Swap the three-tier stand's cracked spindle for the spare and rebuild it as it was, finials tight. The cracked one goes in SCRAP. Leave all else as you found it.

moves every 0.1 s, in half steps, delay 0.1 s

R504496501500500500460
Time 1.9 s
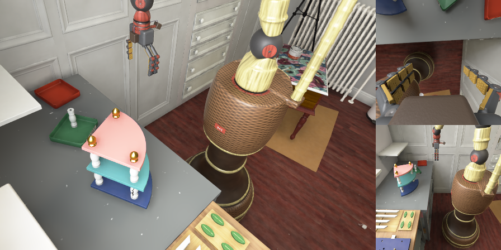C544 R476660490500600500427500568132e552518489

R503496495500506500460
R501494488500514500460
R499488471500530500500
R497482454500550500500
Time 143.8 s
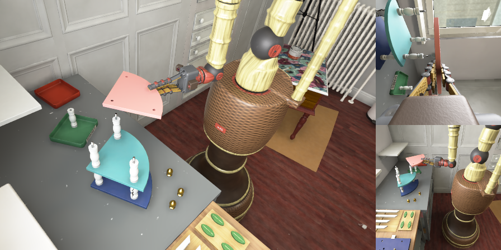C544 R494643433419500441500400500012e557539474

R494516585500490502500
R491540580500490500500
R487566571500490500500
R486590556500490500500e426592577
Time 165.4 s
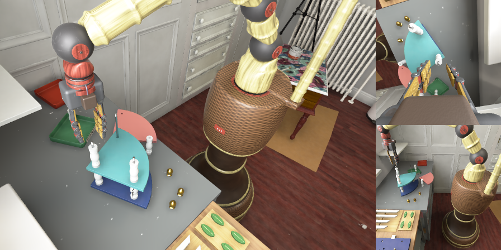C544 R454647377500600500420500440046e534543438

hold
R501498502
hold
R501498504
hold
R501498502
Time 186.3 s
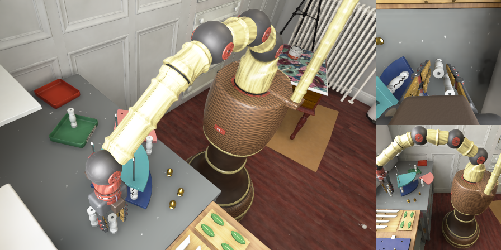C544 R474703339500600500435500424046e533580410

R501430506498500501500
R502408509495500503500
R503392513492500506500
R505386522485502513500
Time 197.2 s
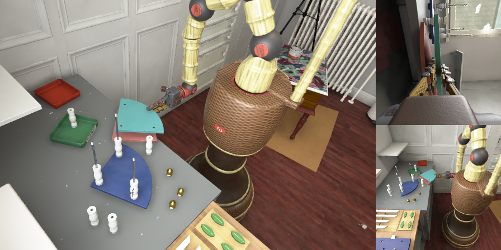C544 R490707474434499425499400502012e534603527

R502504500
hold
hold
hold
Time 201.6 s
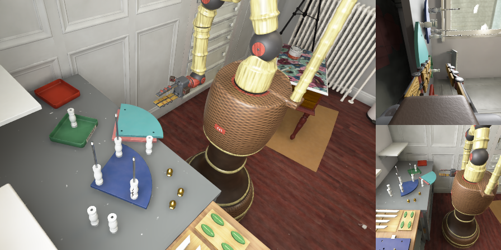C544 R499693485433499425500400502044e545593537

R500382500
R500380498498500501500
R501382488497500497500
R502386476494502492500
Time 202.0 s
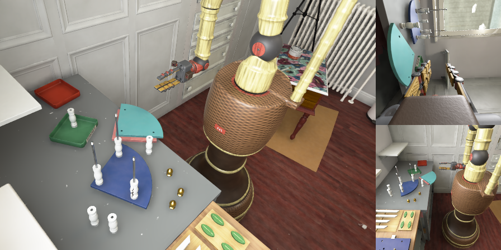C544 R499671485433499426499400502044e551570532

R501402455490506483500
R499420436487512476500
R497444417483516469500
R498464407480520464500
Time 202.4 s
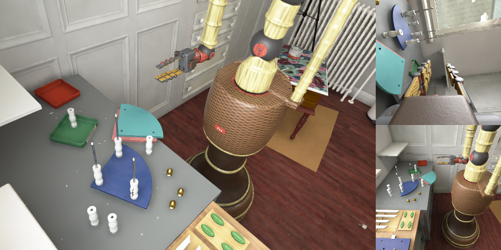C544 R499653475429504430486401509044e559549518

R499484409477520466500
R502494416479520468500
R502502422480518471500
R500506424480516471500
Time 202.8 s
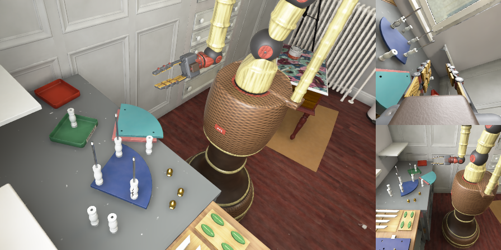C544 R498651457422513439465410525044e561538500

R500510424480516473500
R500512424480516473500
R503518418478514472500
R502524414476512470500
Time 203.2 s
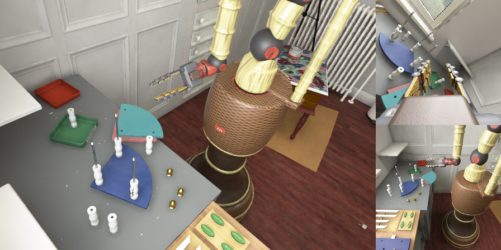C544 R498653442419521446452422541044e562535483

R502534408477510468500
R500540403475508465500
R501546400476506463500
R501550400476504463500
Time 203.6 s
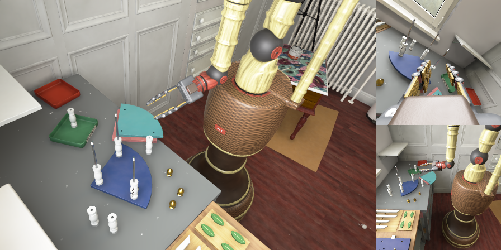C544 R498661423421531447440442556044e562536468

R501550400478502464500
R501550402478500464500
R501550402480498464500
R500552403480498464500
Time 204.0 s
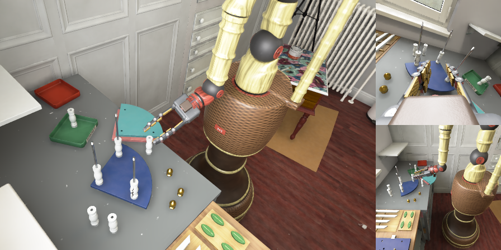C544 R498672402428541443431468564044e561540455

R500548407484498465500
R498544413486500466500
R497536427488500472500
R495530443493502480500
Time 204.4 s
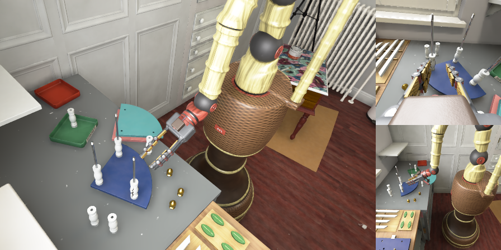C544 R498683383439550439426492567044e557545445

R492522463495500486500
R491512477
R492506492
R494498499500500500500
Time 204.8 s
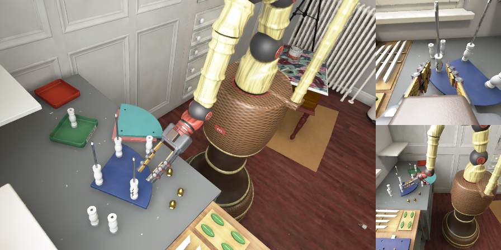C544 R496687376443553437426500568044e555549440

hold
R499496504
hold
hold
hold
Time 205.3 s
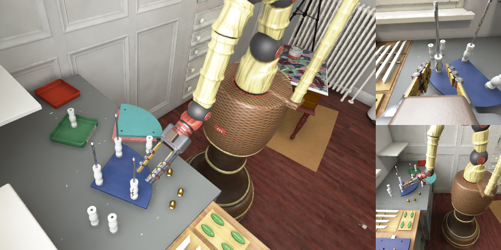C544 R496687375443553438426500568044e554550440

hold
hold
R499498506
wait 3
R495502497
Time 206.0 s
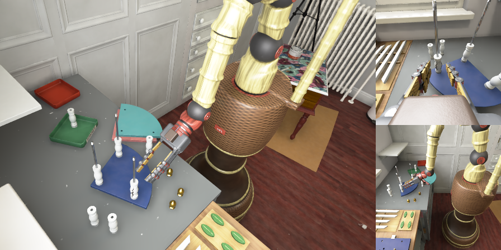C544 R496688376443553438426500568044e554550440

R488508491500500498500
R478520480
R470524470
R471528468
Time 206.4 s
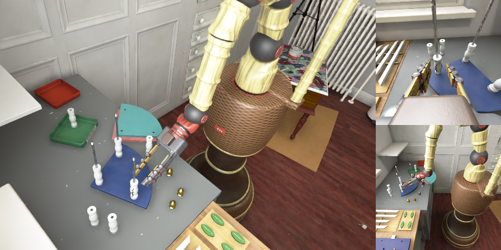C544 R493691373443554438426500568044e552552438

R474520473
R481514483
R488506489
hold
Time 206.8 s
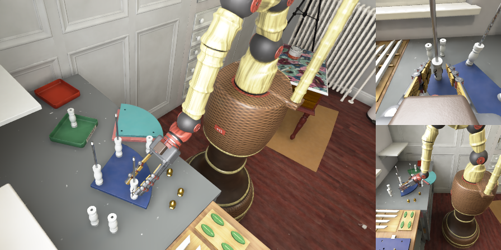C544 R488696367443554438426500568044e549558434

hold
hold
R500496502498500500460
R500496502498500500460
R500498502500500500460
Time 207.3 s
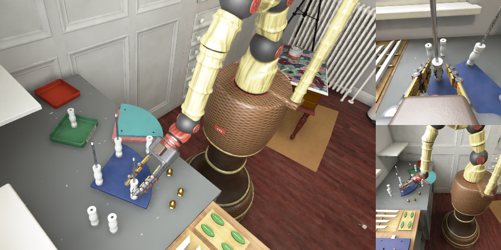C544 R487696367443553438426501568044e548558434

hold
hold
R501496504500500500460
hold
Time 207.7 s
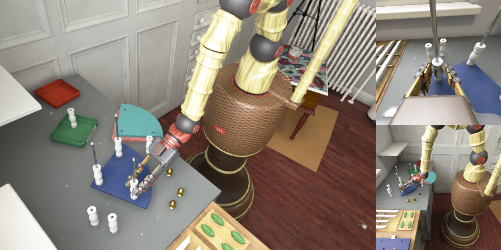C544 R487696367443553438426501568033e548559434

hold
hold
hold
hold
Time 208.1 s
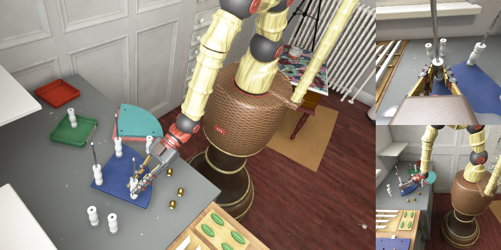C544 R487696367443554438426501568023e548558434

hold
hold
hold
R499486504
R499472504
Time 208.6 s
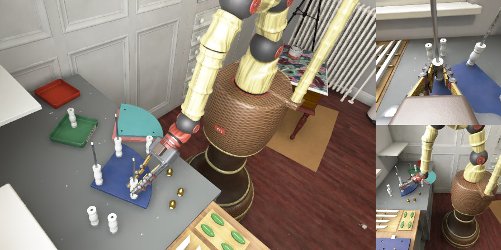C544 R487696367443554438426501568022e548558434

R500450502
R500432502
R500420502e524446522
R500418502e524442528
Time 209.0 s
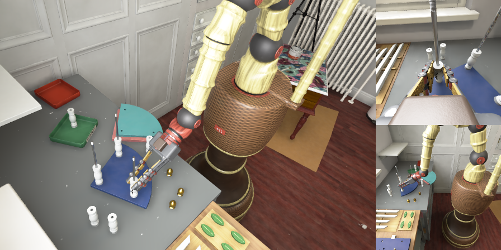C544 R487688367443554438426501568024e551552437

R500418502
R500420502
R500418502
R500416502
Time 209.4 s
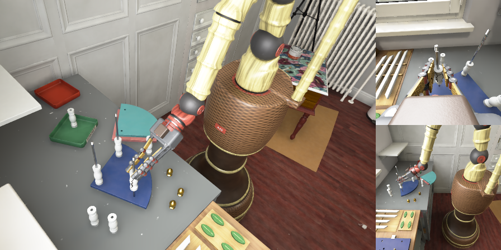C544 R487672367443554438426500568023e557540443

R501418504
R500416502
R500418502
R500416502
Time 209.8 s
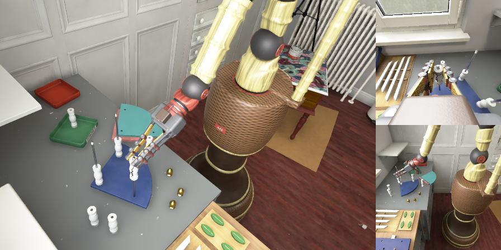C544 R487657367443554438426500568022e565530451

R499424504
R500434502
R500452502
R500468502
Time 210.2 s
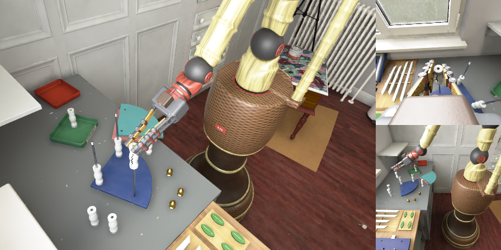C544 R487642367443554438426500568022e572523459

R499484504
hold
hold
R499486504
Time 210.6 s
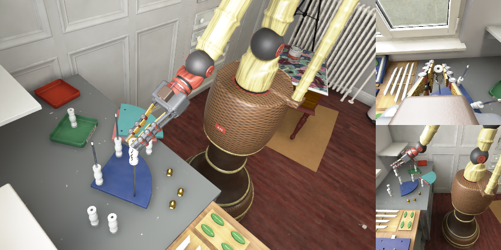C544 R487638367443554438426500568022e574521461

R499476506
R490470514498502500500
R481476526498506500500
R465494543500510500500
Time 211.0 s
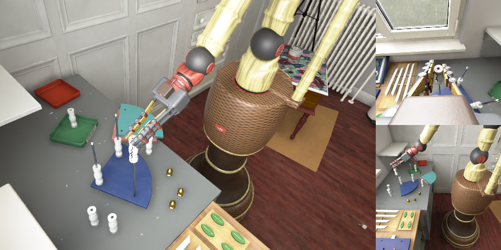C544 R487636367443554438426501568022e575520462

R453512561502512500500
R439526576502516500500
R429538592506520501500
R421538596507522504500
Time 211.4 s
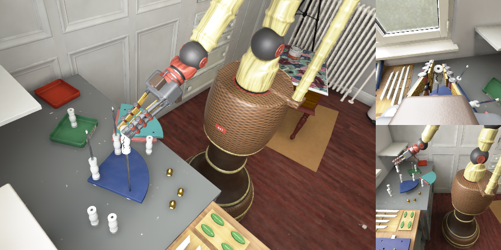C544 R479636377439553440432504573023e573520465

R423536597506522501500
R428536596504522501500
R430534596504522501500
R428534596504522501500
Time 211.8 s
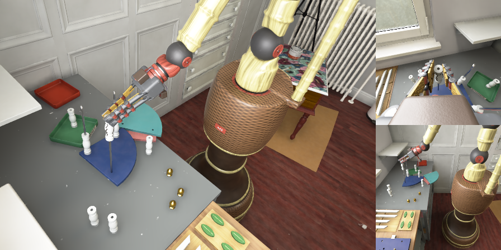C544 R464643394432553450442503582023e565523466

R426534595504520501500
R426534593504520501500
R428536596504522501500
R430536594504522501500
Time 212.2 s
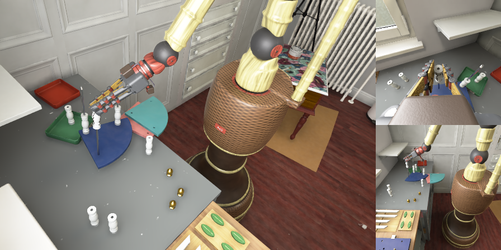C544 R449650412426553459453503588023e556528468

R431534592502520500500
R429534590502520500500
R428534588500518500500
R432536588500518500500
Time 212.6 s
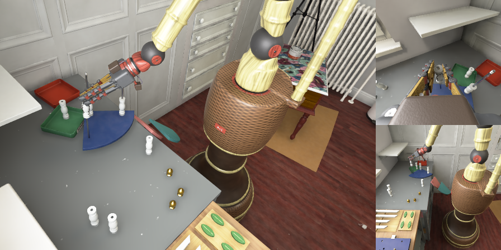C544 R435657430421553470465501594022e546533470

R433534589502518500500
R435534589502518500500
R436534587502516500500
R434532587500516500500
